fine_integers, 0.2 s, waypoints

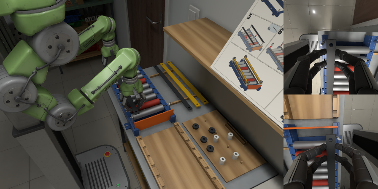R 307 -129 123, 0 0 -100, -100 1 0, 19, tips 18 -17 146, 18 18 146, -18 18 146, -18 -17 146. L 309 198 121, 0 0 -100, 100 -1 0, 19, tips 18 18 146, 18 -17 146, -18 -17 147, -18 18 147. Base. Camera 118 -758 799, 25 69 -68, 92 -39 -5
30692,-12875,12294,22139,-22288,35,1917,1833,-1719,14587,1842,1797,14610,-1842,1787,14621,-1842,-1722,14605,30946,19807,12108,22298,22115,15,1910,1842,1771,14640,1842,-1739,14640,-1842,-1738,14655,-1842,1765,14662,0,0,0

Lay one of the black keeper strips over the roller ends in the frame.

30526,-12893,12286,22145,-22290,48,424,1832,-894,14280,1842,493,14160,-1842,477,14169,-1842,-392,14145,30795,19834,12149,22292,22117,17,470,1842,888,14320,1842,-413,14140,-1842,-428,14151,-1842,438,14160,29,-28,-5
